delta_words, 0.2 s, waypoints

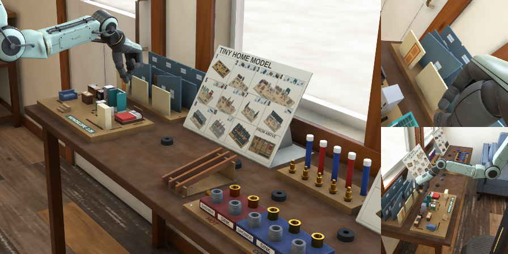R -210 603 2068, 12 99 6, 41 -10 90, 0, tips 20 43 147, 22 68 148, 8 52 86, -13 48 76. Base. Camera 721, 1 36 93, 100 -2 0

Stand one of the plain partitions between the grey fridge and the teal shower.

R right 12 down 1 away 24 tipaway 1 cw 9 tipleft 1 open 7t499494502i498507502m500500503r500500504 B500500500
